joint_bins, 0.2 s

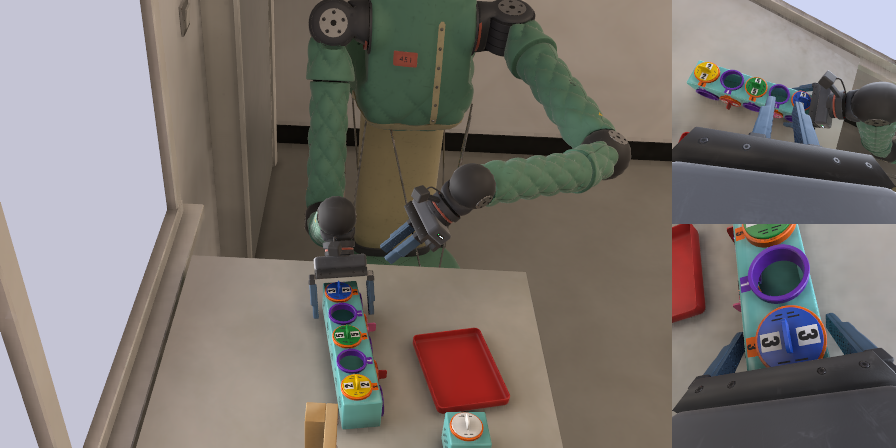R joints 29 2 -2 105 6 -90 -2, 903 -228 885, 68 7 -73, 11 -99 0, 110. L joints 80 19 -68 77 -84 62 -26, 937 -142 1083, 14 -73 -67, -98 -19 0, 25. Torso joints 630. Camera 2148 -302 2102, -79 3 -62, 2 100 3

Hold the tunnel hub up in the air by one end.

128 128 128 128 128 128 128 162 128 128 128 128 128 128 128 58 128
